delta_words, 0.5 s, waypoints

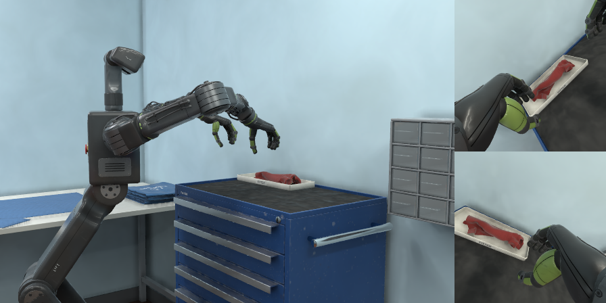R 133 174 1910, 9 95 28, 84 -22 49, 53, tips 15 13 124, 21 81 125, 4 81 125, -12 81 122, -28 83 109. L -2 171 2105, 23 97 -5, -93 21 -29, 34, tips 15 -22 124, 21 -71 125, 4 -72 125, -13 -72 122, -28 -74 109. Base. Camera 343, 0 10 100, 100 0 0

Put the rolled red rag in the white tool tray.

R right 1 up 1 close 1t500500500m500501500r500500500 L right 0 open 1t500500500m500500500l500500500 B500500500
